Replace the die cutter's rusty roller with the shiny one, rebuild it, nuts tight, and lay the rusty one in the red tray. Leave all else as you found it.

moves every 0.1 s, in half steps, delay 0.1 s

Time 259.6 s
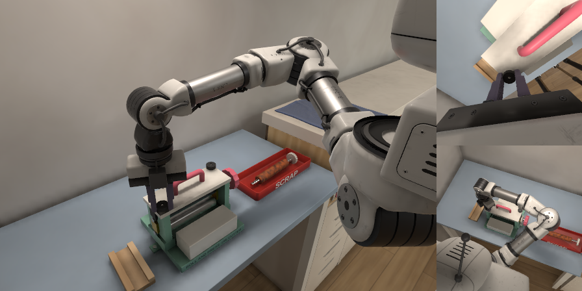C530 R469605362500600501599500511024e548537405

R503500500498610499510
R501500498498570499500
R501500498498528499500
hold
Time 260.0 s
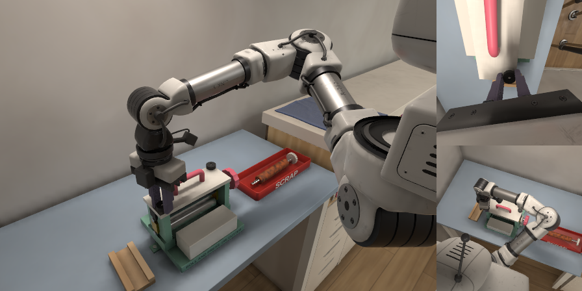C530 R469605362500600501582500443024e548532404

hold
hold
hold
hold
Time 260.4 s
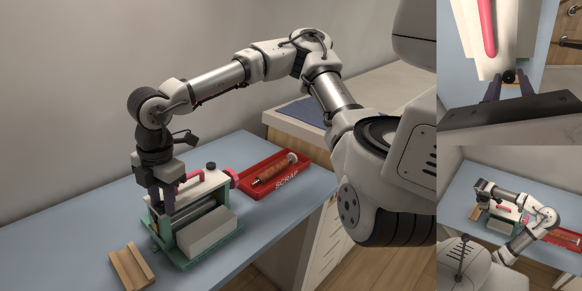C530 R470605362501600500580500440034e548532403

R500500500500452500500
R500500500500404500500e499538514
R500500500500384500500
R500500500499384502500
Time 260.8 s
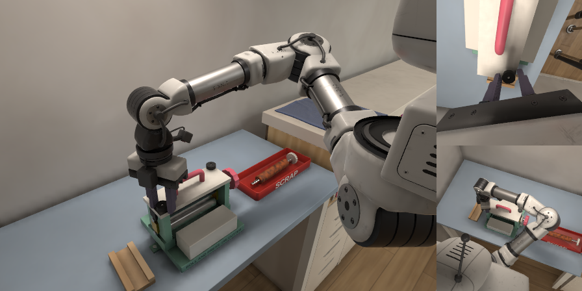C530 R470605362501600500596499471034e548536405

R500500500500384503500
R500500500502384501500
R500500500500384500500e495536509
R500500500500384500500
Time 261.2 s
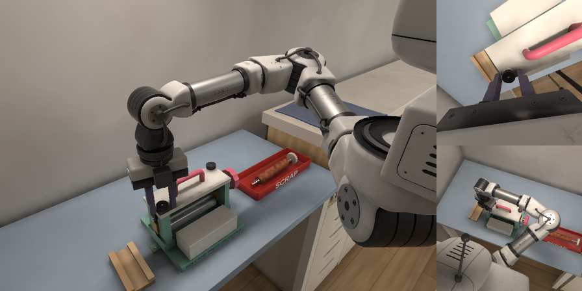C530 R470605362500600500585500553034e548543407

R500500500500382500500
R500500500502382501500
R498500499500384500500
R498500499500384500500
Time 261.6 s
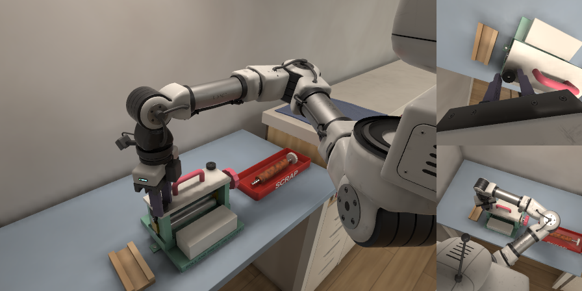C530 R470605362501600501515499599034e547550408

R500500500500384500500e496532505
R500500500499384502500
R500502500500384500500
R500500500500384500500
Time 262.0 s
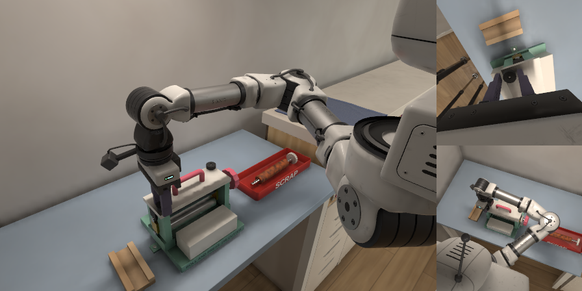C530 R470605362501600500436500577034e546556409

R500500500500382500500
R500500500500382500500
R500500500500384500500e497508500
R500500500500384500500e503486500
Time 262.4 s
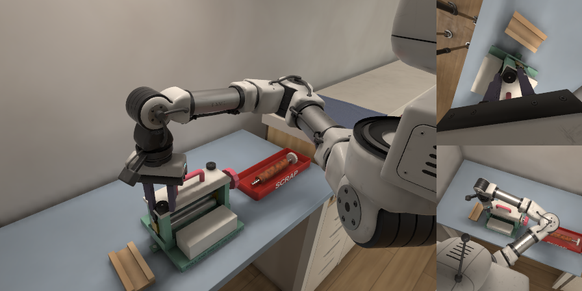C530 R470605362501600501400501501034e545560409

R500500500500384500500
R500500500500392500466
R500500500499430502500
hold
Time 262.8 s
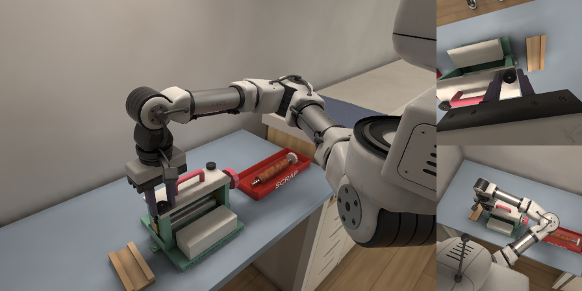C530 R470605362501600501432501427034e545559409

R500500500500496500500
hold
hold
R500500500501508498500
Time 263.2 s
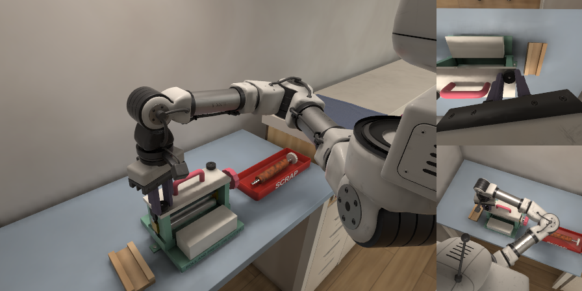C530 R470605362500600500441500419024e545560409

R500500500501550498500
R500500500501594498500
R500500500501616498500
R502500501501620498500
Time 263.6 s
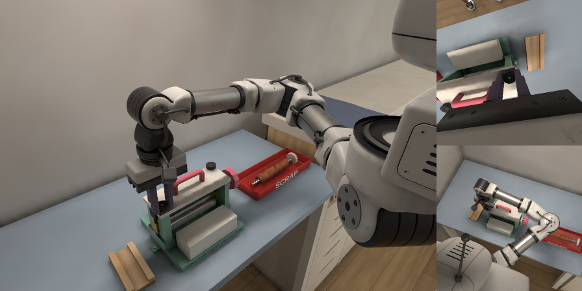C530 R470605362500600500417500444024e545558409

R502500501500620497500
R502500501498620499500
R502500501498620499500
R502500501498622499500
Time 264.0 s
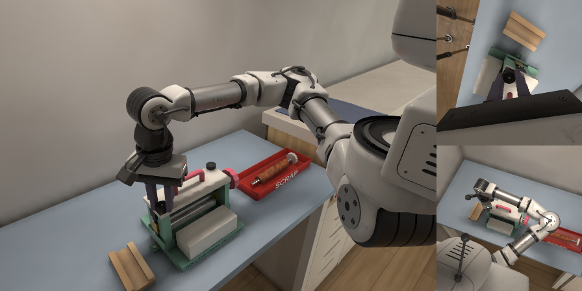C530 R469605362500600501404500528024e546552409

R502500501498622499500e501480496
R503500500498620499500
R503500500498620499500
R503500500498620499500
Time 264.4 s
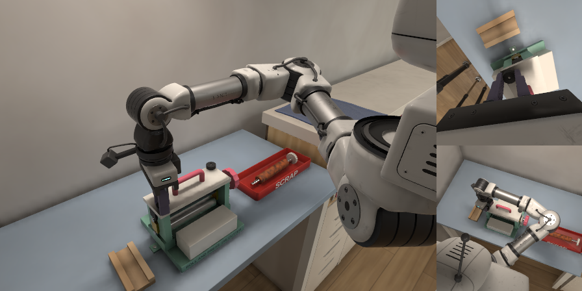C530 R469605362500600501462499592024e547547408

R503500500498620499500
R503500500498620499500
R503500500497622500500
R503500500497622500500e506476492
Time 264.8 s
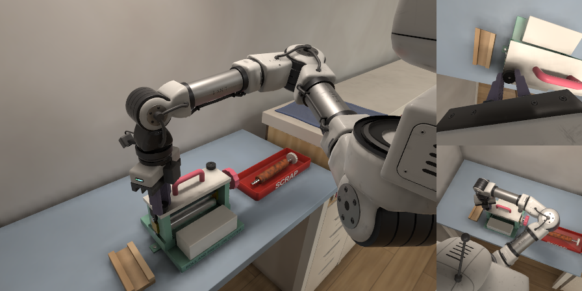C530 R469605362500600501547499588024e547539406

R503500500498620499500e503498500
R503500500498616499500
R503500500498596499500e502502501
R503500500498572499500e499522507
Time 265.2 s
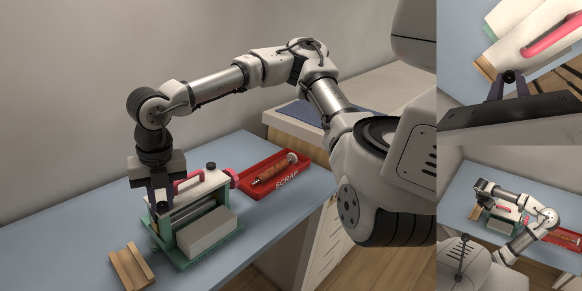C530 R469605362500600501598499521024e548536405

R501500498498560499500
R501500498500560500500
R501500498500560500500e503488497
R503500500500558500500
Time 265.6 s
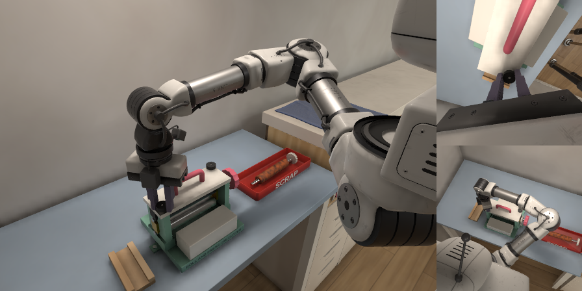C530 R469605362500600501597500474024e548537405

R503500500498538499500
R502500501498518499500
hold
hold
